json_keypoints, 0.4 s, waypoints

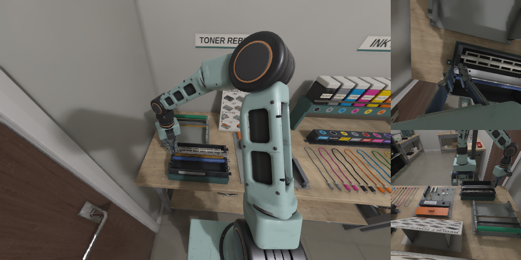R 409 295 1005, 0 -1 -100, 46 -89 1, 15. Base. Camera 1 141 1562, 71 6 -70, 8 -100 0
{"arm": {"points": [408.9, 296.3, 1125.4, 400.9, 310.9, 1005.3, 417.1, 279.7, 1005.6]}, "base": [0.0, 0.0, 0.000]}

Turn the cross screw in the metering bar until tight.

{"arm": {"points": [409.2, 296.3, 1123.4, 402.9, 307.3, 1003.3, 415.2, 283.3, 1003.5]}, "base": [-0.1, 0.0, 0.000]}
